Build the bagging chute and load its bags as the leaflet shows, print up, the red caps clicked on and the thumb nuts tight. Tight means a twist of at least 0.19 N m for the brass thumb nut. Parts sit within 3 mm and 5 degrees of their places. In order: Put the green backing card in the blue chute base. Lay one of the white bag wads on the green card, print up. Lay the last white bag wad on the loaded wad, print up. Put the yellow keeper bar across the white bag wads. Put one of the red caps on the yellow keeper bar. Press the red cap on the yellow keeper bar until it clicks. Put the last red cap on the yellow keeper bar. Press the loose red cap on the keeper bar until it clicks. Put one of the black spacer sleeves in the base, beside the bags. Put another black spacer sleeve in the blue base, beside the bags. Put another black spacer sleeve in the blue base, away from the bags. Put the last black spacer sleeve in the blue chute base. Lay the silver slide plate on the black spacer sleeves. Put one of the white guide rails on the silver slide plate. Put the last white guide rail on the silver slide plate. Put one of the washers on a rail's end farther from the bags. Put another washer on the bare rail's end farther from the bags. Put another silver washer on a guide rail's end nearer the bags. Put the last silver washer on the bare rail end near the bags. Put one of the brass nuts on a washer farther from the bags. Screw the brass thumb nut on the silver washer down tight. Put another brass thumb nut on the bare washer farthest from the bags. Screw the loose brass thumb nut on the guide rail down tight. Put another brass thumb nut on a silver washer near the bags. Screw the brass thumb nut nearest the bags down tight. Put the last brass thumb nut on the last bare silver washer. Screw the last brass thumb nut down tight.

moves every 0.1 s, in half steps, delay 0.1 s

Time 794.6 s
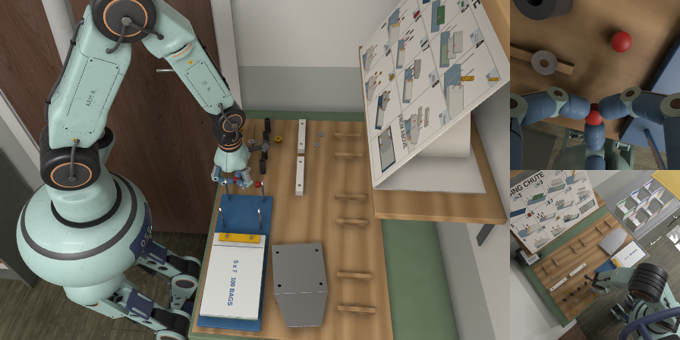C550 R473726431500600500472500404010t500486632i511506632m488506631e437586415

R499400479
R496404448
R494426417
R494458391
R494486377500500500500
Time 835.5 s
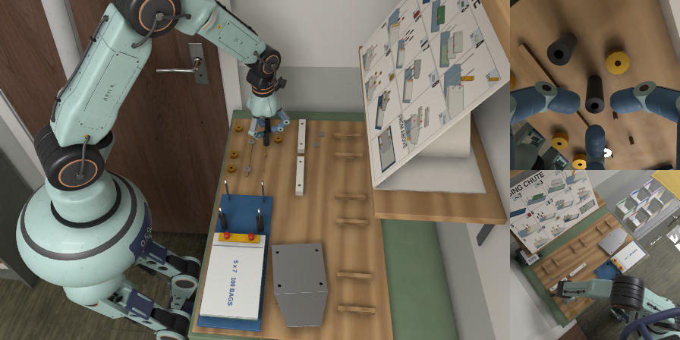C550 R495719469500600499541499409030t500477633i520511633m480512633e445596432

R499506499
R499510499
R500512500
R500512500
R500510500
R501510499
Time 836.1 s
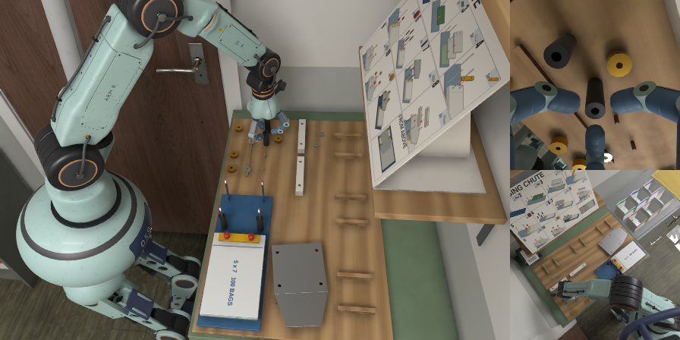C550 R495722469500600499541499409030t500477633i520511633m480512633e446597433

R501512499
R500512500
R499510501
R500510500
R500508500
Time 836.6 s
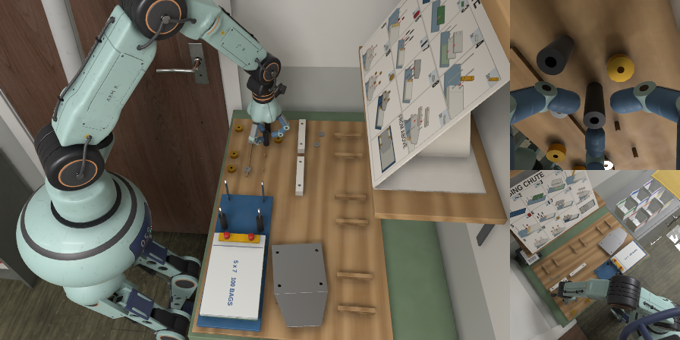C550 R495725469500600499541499409030t500477633i520511633m480512633e447598434

hold
hold
Rt500506500i496498500m504497500
Ri495498500
Ri495498500m504497500
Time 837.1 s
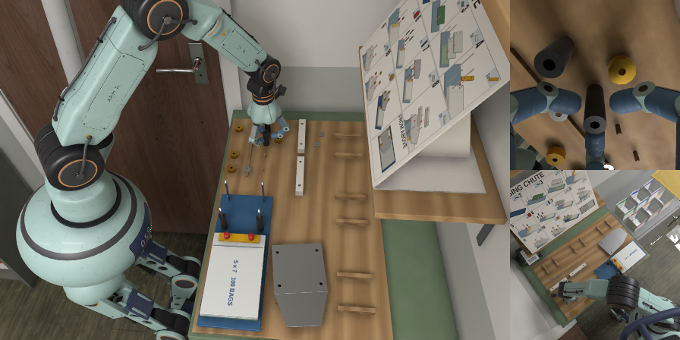C550 R495725469500600500541499409023t500482633i518510633m482510633e447599434

Rt500504500i495498500m505498500
Rt500503500i496497500m505498500
Rt500504500i496497500m505498500
Rt500500499i499499499m501499499
Rt500502498i497498497m503498497
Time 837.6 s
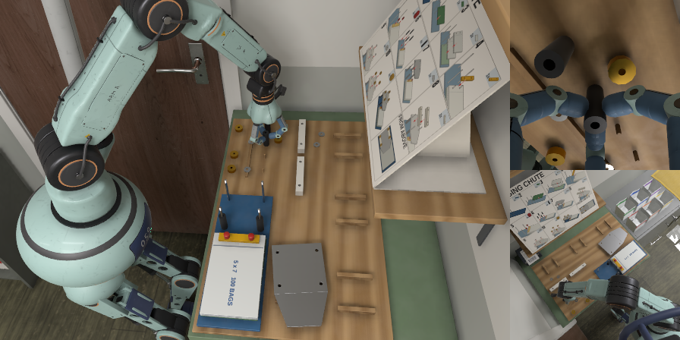C550 R495725469500600500541499409015t500485633i514508633m487508633e447599434

Rt500504496i494497495m505496495
Rt500505496i493496495m507496495
Rt500505497
R500496500t500504498
R500490500
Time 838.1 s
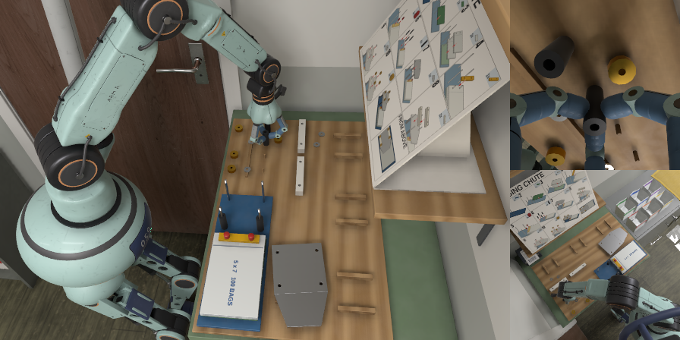C550 R495725469500600500541499409013t500486632i512507632m488507632e447598434

R500488500
R500488500
R500488500
R500488500
hold
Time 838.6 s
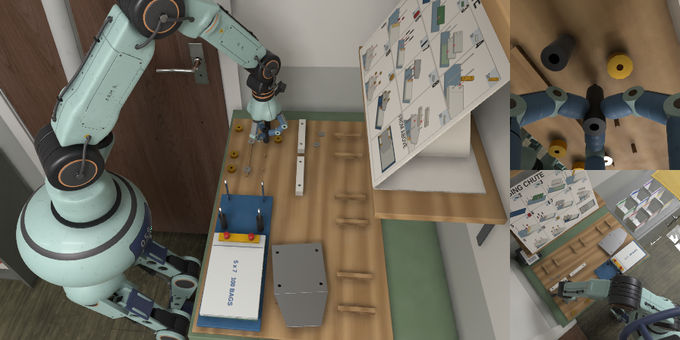C550 R495722469500600500541499409013t500486632i512507632m488507632e446597433

hold
hold
R493486484
R483472466
R468460436
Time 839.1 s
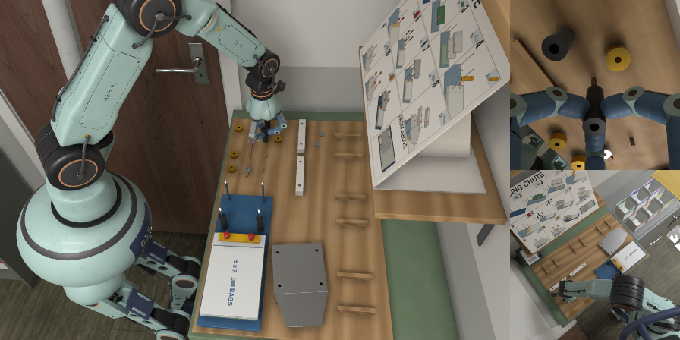C550 R493719466500600500541499409013t500486632i512507632m488507632e443594430

R455456409
R448452394500502503500
R446450391
R446450391
R446450391
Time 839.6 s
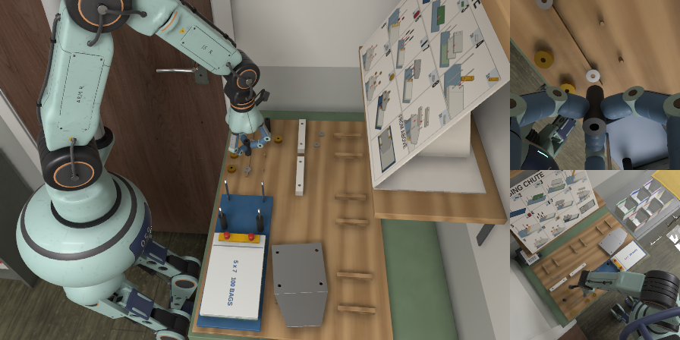C550 R480705438500600500541500409013t500486632i512507632m488507632e425580413

R447452392
R451458402
R467484432
R482510465
R494514486
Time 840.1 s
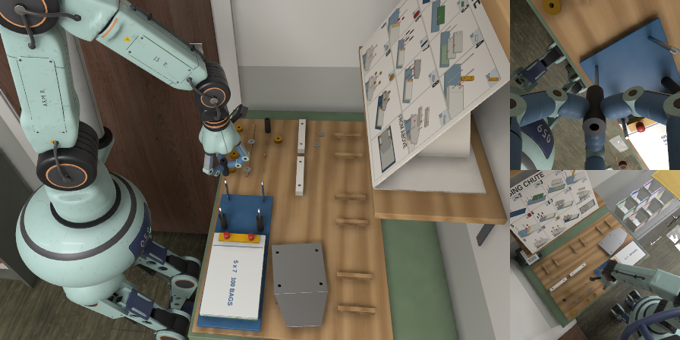C550 R469699417500600500540501409013t500486632i512507632m488507632e410574404

hold
hold
hold
R500502500
R500508500
